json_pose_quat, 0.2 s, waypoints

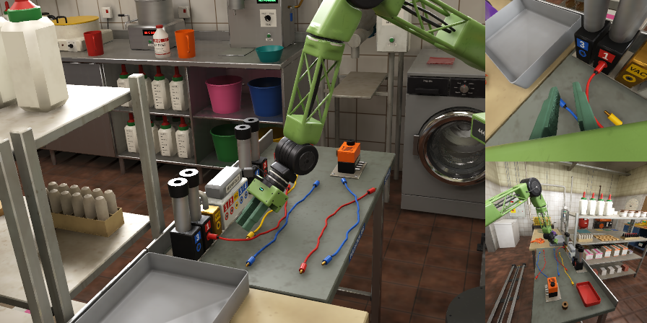R 996 130 96, 71 21 -68, 28 -96 0, 24. Base. Camera 1205 1421 845, -16 -91 -39, -98 20 -7
{"arm": {"position": [0.996, 0.130, 0.096], "rotation": [0.056, -0.906, -0.132, -0.399], "gripper": 0.024}, "base": [0.000, 0.000, 0.000]}

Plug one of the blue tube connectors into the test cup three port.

{"arm": {"position": [0.989, 0.137, 0.091], "rotation": [0.096, -0.888, -0.217, -0.393]}}
